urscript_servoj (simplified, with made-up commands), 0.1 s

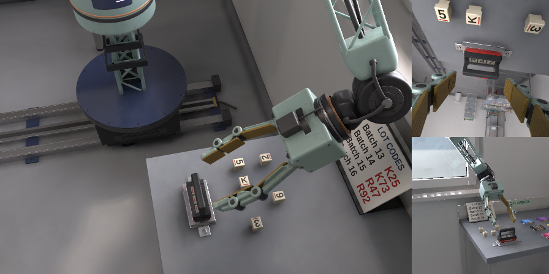R joints -27 64 73 -46 79 -38, 882 167 112, -1 -80 -60, 100 -1 0, 98. Torso joints 157. Camera 1249 53 836, -54 13 -83, 21 98 1
servoj([-0.4719, 1.1193, 1.2660, -0.8021, 1.3841, -0.6689])
rq_move(113)
set_torso([0.157])

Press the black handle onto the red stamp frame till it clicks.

servoj([-0.5004, 1.1091, 1.2150, -0.7775, 1.4483, -0.6982])
